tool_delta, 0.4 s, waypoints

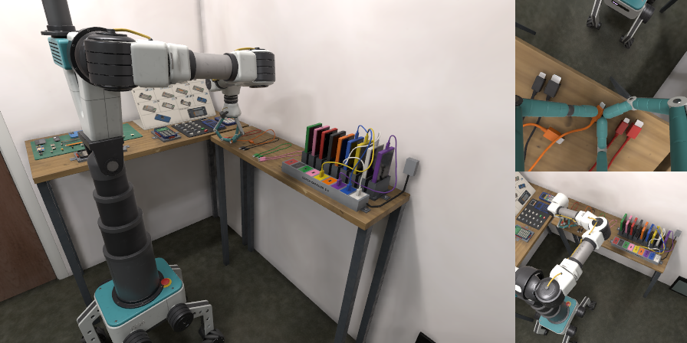R -113 522 1233, -1 100 0, -62 0 78, 8, tips 0 -12 167, 8 6 165, -7 6 165. Base. Camera 1358, 0 47 88, 100 0 0

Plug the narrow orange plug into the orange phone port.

R500499504500500500492t500502499i499498499m501498499 B500500500
